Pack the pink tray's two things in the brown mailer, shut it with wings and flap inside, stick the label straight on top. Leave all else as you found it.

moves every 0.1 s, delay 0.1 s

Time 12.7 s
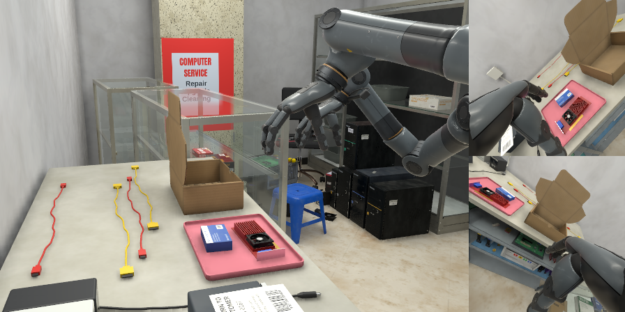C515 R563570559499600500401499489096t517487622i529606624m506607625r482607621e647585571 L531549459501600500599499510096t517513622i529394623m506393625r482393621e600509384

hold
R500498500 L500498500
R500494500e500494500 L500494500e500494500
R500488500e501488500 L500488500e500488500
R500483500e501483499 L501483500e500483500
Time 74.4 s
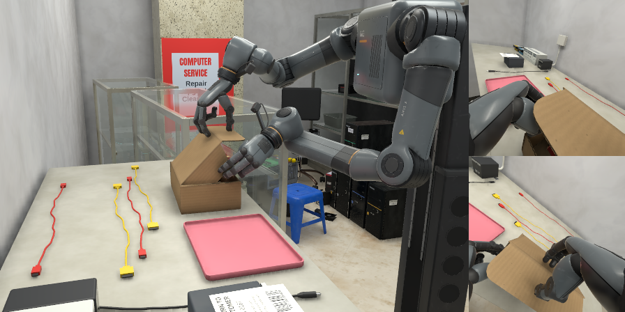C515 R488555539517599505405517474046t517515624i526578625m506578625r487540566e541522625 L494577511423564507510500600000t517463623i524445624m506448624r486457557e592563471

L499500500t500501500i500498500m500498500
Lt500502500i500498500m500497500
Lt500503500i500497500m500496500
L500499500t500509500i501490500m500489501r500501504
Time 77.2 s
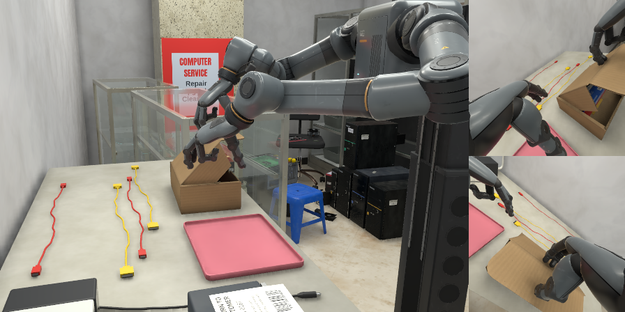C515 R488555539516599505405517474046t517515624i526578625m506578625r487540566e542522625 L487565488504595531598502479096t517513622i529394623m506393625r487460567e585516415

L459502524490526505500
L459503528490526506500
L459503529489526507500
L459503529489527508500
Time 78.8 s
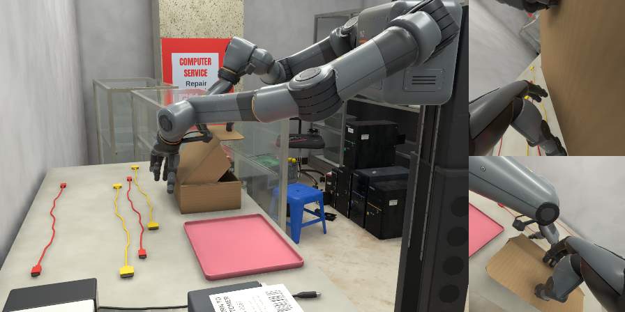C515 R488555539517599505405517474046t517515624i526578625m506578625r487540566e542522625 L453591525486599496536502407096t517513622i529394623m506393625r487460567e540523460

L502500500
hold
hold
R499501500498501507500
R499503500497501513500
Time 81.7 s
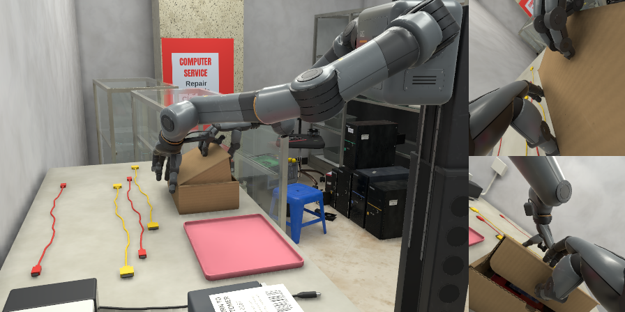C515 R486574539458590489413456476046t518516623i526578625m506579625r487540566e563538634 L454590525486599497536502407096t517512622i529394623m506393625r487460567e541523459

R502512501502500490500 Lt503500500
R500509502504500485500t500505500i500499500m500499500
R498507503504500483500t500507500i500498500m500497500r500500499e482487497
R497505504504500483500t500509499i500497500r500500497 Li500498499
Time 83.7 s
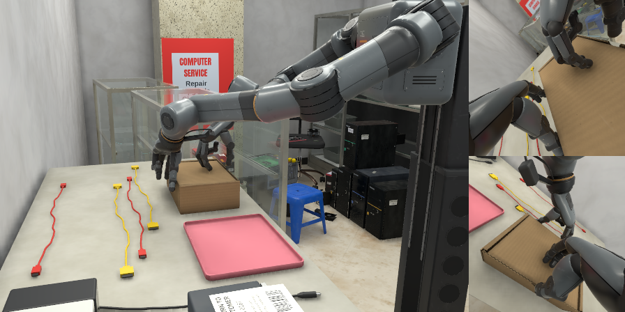C515 R488580543514599504404514474041t517519624i526576625m506576625r487540567e549528629 L453588525486599497536502407095t517508622i529396624m506396625r487460567e540522459

R488474511494483506500t500505500i499494500m500494500 L498456493502495499500t500494501i499511500m500512500
R485484515492480507500t500505500i499495500m500494500 L513461487505488498500i499510500m500512500
R483492516491479508500t500505500i499494500m500494500 L527466482508481498500t500498498i499510500m500512500
R483495515491479508500t500505500i499494500m500494500 L536471476510477498500t500493499i499510500m500512500
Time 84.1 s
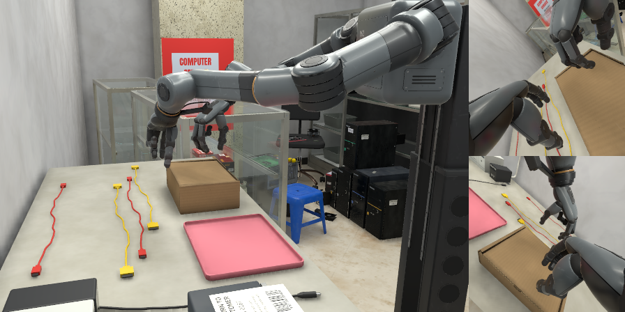C515 R483569548506600498412504454027t517525624i525568625m506569625r487540567e551521637 L453570522487599499545505411068t517497625i527412625m506412625r487460567e541517451

R484495514491479508500t500505500i499494500m500494500 L536474472510477499500t500491500i499510500m500512500
R483496515491478508500t500505500i499494500m500494500 L530483461507478503500t500489500i499511500m500507500
R482496517491479508500t500506500i499494500m500494500 L523493451504479507500t500489500i499506500m500505500
R481496518491480508500t500506500i499494500m500494500 L518501443502480510500t500490500i500504500m500503500
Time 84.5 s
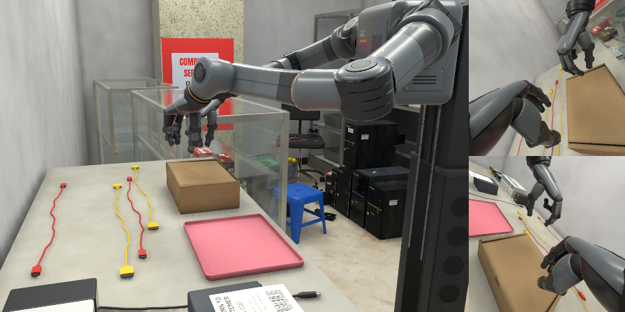C515 R475567553498599485432487428014t517531624i525561625m506562625r487540567e554515644 L468558509485599507572516432046t517488624i526425625m506426625r487460567e558518430

R481496517492480508500t500506499i499493499m500494499 L514504440500481511500t500499499i500504499m500503499
R482496516492479508500t500506499i499494499m500494499 L513506439499482512500t500492498i499507498m500507498r500500498
R483496515491478507500t500505500m500495500 L513506440499482512500t500497500i500501500m500501500r500500501
R483497516491478507500t500504500i500498500 L513506440499482512500t500494500i500501500m500501500r500500499
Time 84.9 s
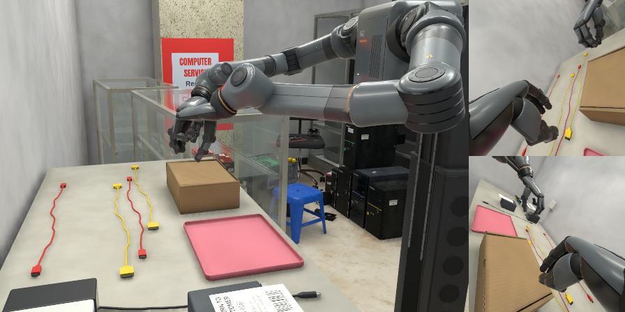C515 R468566560493596473455473415002t517537624i524554625m506555625r487540567e552513643 L473558487470595503583528452035t517481623i526430625m506429624r487460567e581521418

R484497514492480507500t500501500i500499500m500499500 L512507440498481512500t500501501i500497501m500497501r500500501
R491498508495488505500t500506498i500496499m500497498r500500499 L514507441499482512500t500501500i500498500
Rt501513495i499492497m500494496r500500497 L517506440499483511500
R501500500500499500500t502519493i499489496m500491496 L522506441500484511500
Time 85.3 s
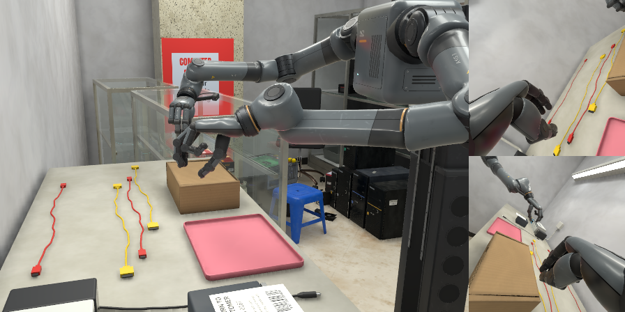C515 R461564565494591458486458410000t517540624i524553625m506552625r487540567e547519635 L479559461454588491587543475029t517476623i526431625m506430624r487460566e604528418

Rt502512496i499493497m500495498r500500497 L526505443501486510500
Rt501502499i500497499m500500501r500500497 L530506444501487509500
R499500500t500501499i500498499r500500497 L533506446502488509500
Rt500502499r500500497 L537505449503491508500
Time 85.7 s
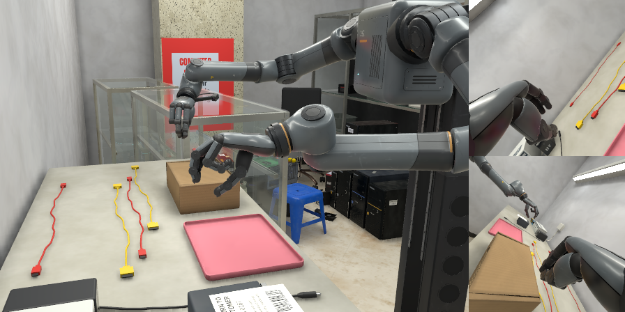C515 R461564565495590458488457410000t517542623i524552625m506549624r487540563e546519634 L490560433443579480581558497032t517477623i526430624m506429624r487460567e624538427

Rr500501498 L541505450504493507500
Rr500501500 L544504452504494506500
L545504454504494506500
L546503454504495506500
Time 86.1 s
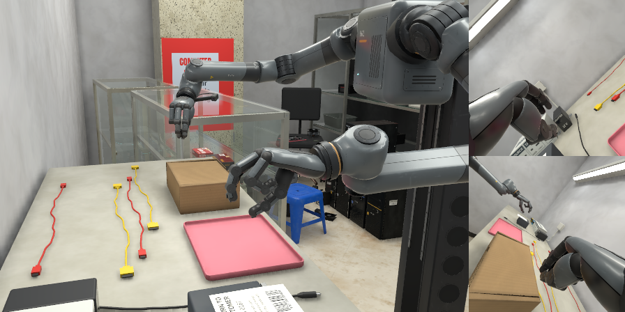C515 R461564565495591458488458410000t516540623i524552625m506550624r487541560e546519634 L507561411437574477574566508032t517477623i526430624m506429624r487460567e642541440

L545503456504496506500
L543502458505496506500
L539502462504496505500
L526502475503497503500
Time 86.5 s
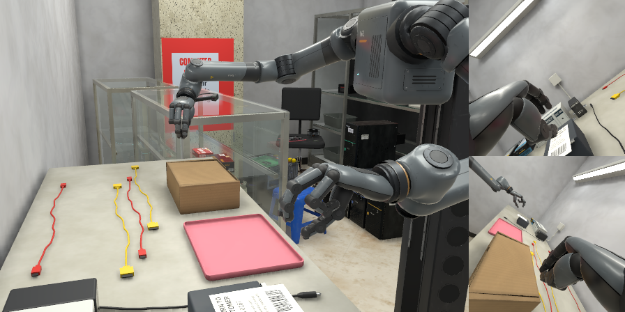C515 R461564565495591458488458410000t516540623i524552625m506550624r487541561e546519634 L527561392431569478567572517032t517477623i526430624m506429624r487460567e652539448

L512501489
hold
hold
hold
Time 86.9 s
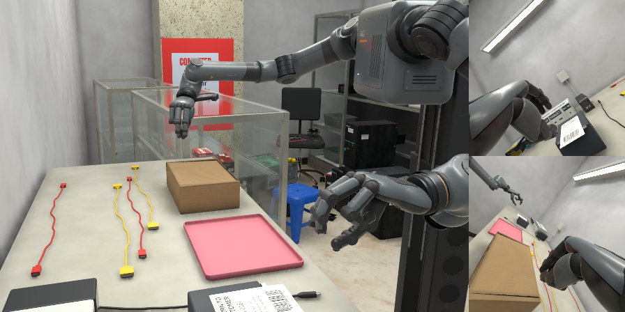C515 R461564565495591458488458410000t516540623i524552625m506550624r487541561e546519634 L534562386430568478565573521032t517477623i526430624m506429624r487460567e654538449

L500500500
L500503499500500501500
L497519497498501506500
L493537496496502511500
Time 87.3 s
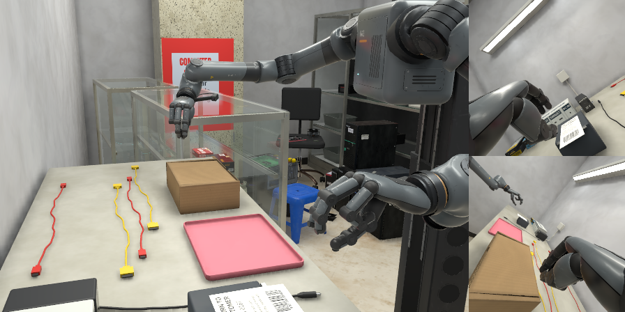C515 R461564565495591458488458410000t516540623i524552625m506550624r487541561e546519634 L534562385430568478565574521032t517477623i526430624m506429624r487460567e654539449

L490545495496502513500
L489542495497501512500
R500500500 L487530495498501508500
L484517495499500504500
